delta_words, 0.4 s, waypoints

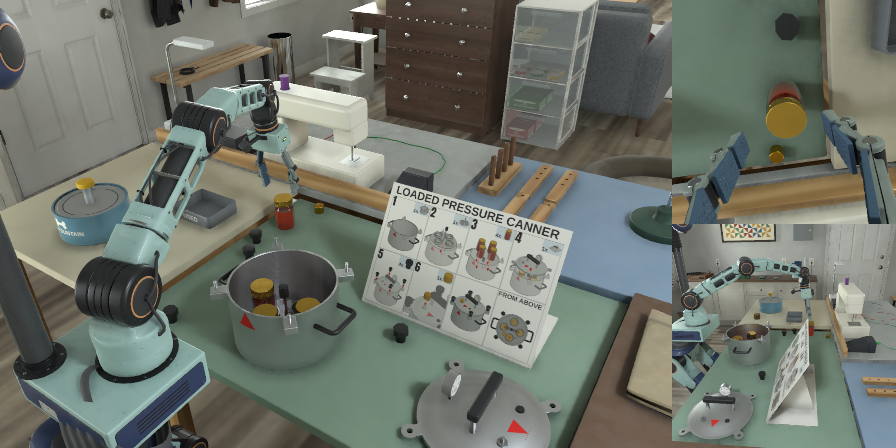R -188 778 1479, 9 99 14, -88 1 48, 84. Base. Camera 1692, -2 53 85, 100 4 0

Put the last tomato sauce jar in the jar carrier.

R right 1 down 10 away 9 tipaway 1 B500500500
